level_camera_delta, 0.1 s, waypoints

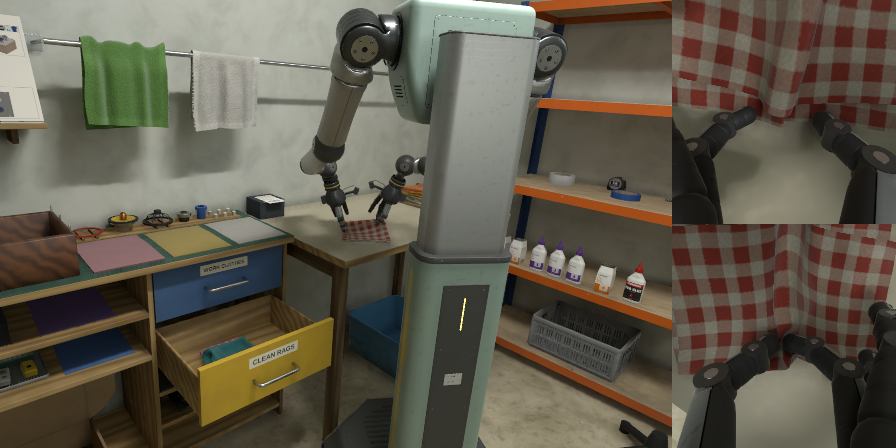R 191 473 1653, -34 93 11, -5 -14 99, 0, tips 0 -12 144, 23 78 145, 0 7 144, -23 77 145. L 56 504 1663, 32 95 5, 2 4 -100, 49, tips 0 34 145, 23 -101 131, 0 -32 146, -23 -102 129. Base. Camera 1286, 2 29 96, 100 -6 0

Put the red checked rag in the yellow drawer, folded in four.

R500500499499500500499t500506498i500500500m500494498r500500500 L506502498498500499501t500500500i500499499m500500500r500500500 B500500500
